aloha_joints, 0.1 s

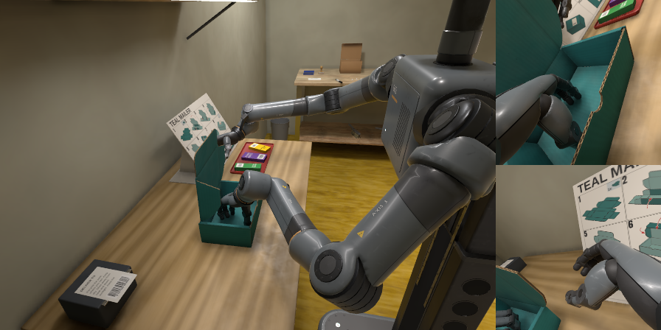R joints 34 52 -33 72 120 -41 2, 676 -224 999, -3 86 -51, 100 4 1, 40, tips 17 19 124, 26 75 125, 6 75 125, -15 76 121. L joints 34 35 -62 102 24 -54 36, 536 -4 898, 1 0 -100, -80 60 -1, 73, tips 16 -1 124, 28 -91 124, 6 -91 124, -17 -92 121. Torso joints 766. Base. Camera 317 685 1506, 22 -85 -49, -97 -22 -4
[0.592, 0.606, -1.090, 1.780, 0.422, -0.948, 0.634, 0.77, 0.016, -0.001, 0.124, 0.028, -0.091, 0.124, 0.006, -0.091, 0.124, -0.017, -0.092, 0.121, 0.599, 0.912, -0.582, 1.250, 2.102, -0.709, 0.028, 0.41, 0.017, 0.019, 0.124, 0.026, 0.075, 0.125, 0.006, 0.075, 0.125, -0.015, 0.076, 0.121, 0.766, 0.000, 0.000, 0.000]

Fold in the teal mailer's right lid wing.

[0.580, 0.602, -1.098, 1.757, 0.415, -0.929, 0.633, 0.77, 0.018, -0.002, 0.124, 0.027, -0.091, 0.124, 0.006, -0.094, 0.126, -0.016, -0.092, 0.121, 0.624, 0.905, -0.601, 1.230, 2.079, -0.705, 0.046, 0.42, 0.017, 0.018, 0.124, 0.026, 0.075, 0.125, 0.006, 0.075, 0.125, -0.016, 0.076, 0.121, 0.765, 0.000, 0.000, 0.000]
